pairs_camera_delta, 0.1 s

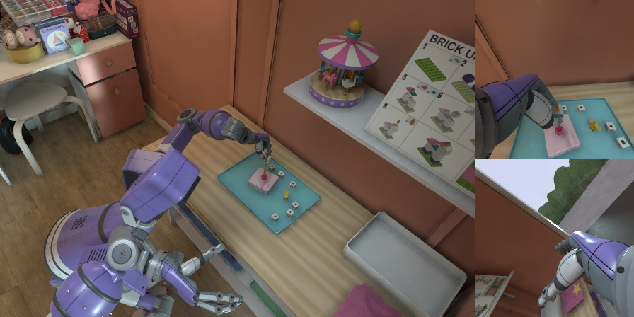R -22 244 716, 94 -18 30, 32 77 -55, 96, tips 15 -12 123, 21 106 124, 4 106 125, -13 107 122. L 118 -9 1364, 34 81 48, -55 59 -60, 9, tips 15 -29 124, 15 -62 125, 7 -45 63, -10 -43 56. Base. Camera 1922, 5 -67 -74

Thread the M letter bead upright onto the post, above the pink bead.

R: position x=+0 y=+0 z=+0 | L: position x=-1 y=+26 z=+29 rotation rx=-0.1 ry=+0.0 rz=+0.0 grip=-9 thumb thumb_x=+2 thumb_y=-20 thumb_z=-7 index index_x=+3 index_y=+19 index_z=-7 ring ring_x=+0 ring_y=+0 ring_z=+0
